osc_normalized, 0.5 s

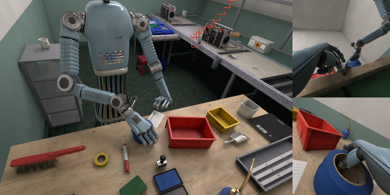R 561 82 927, 4 24 -97, 92 38 13, 12, tips 16 76 127, 25 105 127, 6 104 127, -11 98 122, -27 102 106. L 356 215 903, 64 -70 -31, -21 23 -95, 28, tips 16 -67 126, 26 -112 127, 6 -112 127, -9 -63 71, -20 -60 63. Camera 1002 -168 1596, -70 33 -63, 36 93 8

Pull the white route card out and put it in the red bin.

[0.000, -0.001, 0.000, 0.000, 0.000, 0.000, 1.00, 0.000, 0.000, 0.000, 0.000, 0.000, 0.000, 0.000, 0.000, 0.000, 0.000, 0.000, 0.000, 0.000, 0.000, 0.000, 0.057, -0.059, 0.000, 0.000, 0.000, 0.000, 0.48, 0.000, 0.000, 0.000, 0.000, 0.000, 0.000, 0.000, 0.000, 0.000, 0.000, 0.000, 0.000, 0.000, 0.000, 0.000]
